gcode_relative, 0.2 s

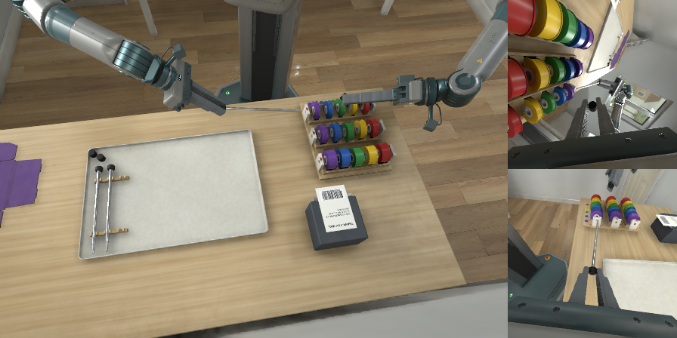R 462 4 79, -23 66 -71, 94 33 0, 18. L 382 341 147, 16 -94 -31, 60 -16 78, 19. Base. Camera 948 241 786, -42 -11 -90, -29 96 2

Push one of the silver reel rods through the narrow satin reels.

T1 G91 G1 X-0.3 Y0.2 Z-2.4 A0.0 B0.0 C0.0 S0.0
T2 G91 G1 X-18.6 Y21.7 Z-2.8 A1.9 B9.0 C6.3 S0.0
